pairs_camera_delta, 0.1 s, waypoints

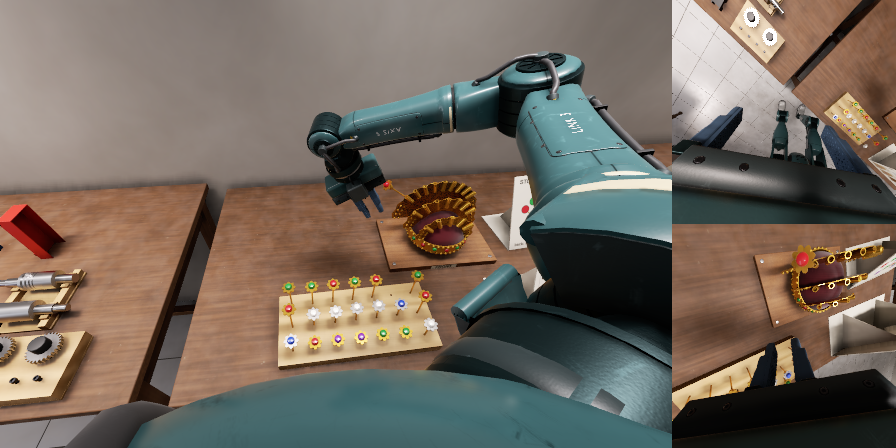R 82 -34 630, 47 58 67, 88 -40 -27, 21. L -409 6 211, 0 70 72, 81 -42 41, 110. Base. Head -36 46. Camera 640, 0 -70 -72

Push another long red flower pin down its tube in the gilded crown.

R: position x=+2 y=+26 z=-11 rotation rx=-1.5 ry=-7.2 rz=+7.0 | L: position x=+1 y=+0 z=+0 | base forward=-1 left=+0 turn_left=+0.0 | head pan=+0.1 tilt=-0.1
